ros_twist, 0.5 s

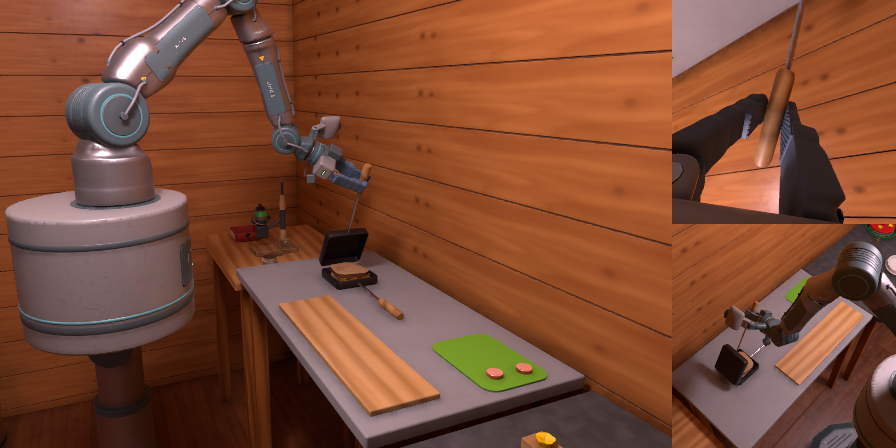R 632 272 321, 87 1 -50, 27 83 49, 22. Base. Camera 250 -1153 568, 20 95 -24, 98 -21 0

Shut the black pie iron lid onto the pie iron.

twist: {linear: {x: 0.034, y: -0.170, z: -0.137}, angular: {x: 0.56, y: 0.24, z: -0.33}}
gripper: {position: 0.018}
cmd_vel: {linear: {x: 0.000, y: 0.000}, angular: {z: 0.000}}
